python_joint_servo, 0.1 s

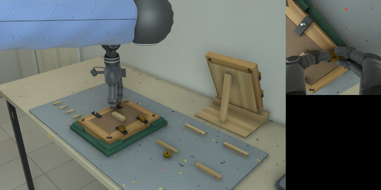R joints 87 27 -98 95 -81 -4 114, 774 -79 61, 0 0 -100, 71 70 0, 10, tips 0 -18 157, 15 12 159, -15 18 160. Torso joints 720. Base. Camera 154 -921 614, 61 66 -44, 73 -68 -1
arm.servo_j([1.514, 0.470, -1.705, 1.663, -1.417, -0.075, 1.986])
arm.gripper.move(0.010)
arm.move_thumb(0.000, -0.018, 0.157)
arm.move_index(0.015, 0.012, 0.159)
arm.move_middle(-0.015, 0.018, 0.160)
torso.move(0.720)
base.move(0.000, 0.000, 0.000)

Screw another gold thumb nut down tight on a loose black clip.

arm.servo_j([1.518, 0.470, -1.716, 1.663, -1.407, -0.074, 1.987])
arm.gripper.move(0.000)
arm.move_thumb(0.000, -0.009, 0.153)
arm.move_index(0.015, 0.009, 0.158)
arm.move_middle(-0.015, 0.006, 0.154)
torso.move(0.722)
